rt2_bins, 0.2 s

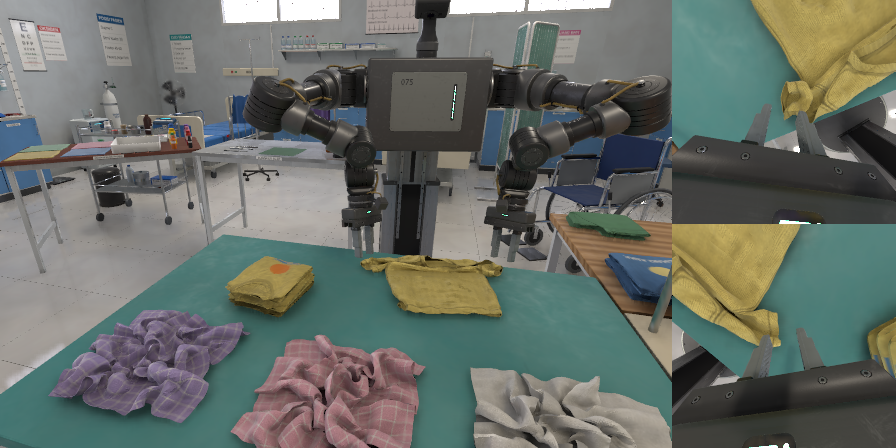R 406 -179 837, 22 9 -97, 76 -64 11, 35. L 406 183 836, 21 -9 -97, -76 -64 -11, 35. Base. Camera 1311 -198 1277, -93 -6 -37, -6 100 0

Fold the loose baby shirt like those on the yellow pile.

0 131 125 139 128 134 137 173 131 131 139 130 134 119 173 128 128 128
